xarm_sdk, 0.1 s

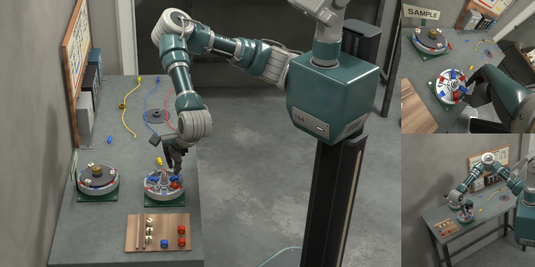R 467 -161 99, 0 2 -100, -23 -97 -1, 10, tips 15 29 124, 15 64 126, 7 44 67, -10 40 60, -21 39 54. Base. Camera 1256 847 1063, -55 -62 -55, -75 66 1
arm.set_servo_cartesian([466.5, -161.3, 99.1, -179.2, 0.3, -13.4])
arm.set_gripper_position(84)
arm.move_thumb(14.8, 29.4, 124.0)
arm.move_index(15.0, 63.9, 125.5)
arm.move_middle(6.7, 44.1, 67.0)
arm.move_ring(-9.6, 40.4, 60.3)
arm.move_little(-21.1, 39.5, 54.3)
base.move(0.0, 0.0, 0.0)

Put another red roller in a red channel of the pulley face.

arm.set_servo_cartesian([493.4, -117.4, 99.9, -179.6, 0.5, -22.3])
arm.move_thumb(14.9, 30.0, 124.0)
arm.move_index(14.7, 63.8, 125.4)
arm.move_middle(6.7, 42.2, 71.0)
arm.move_ring(-9.7, 40.8, 62.1)
arm.move_little(-21.2, 39.1, 56.5)
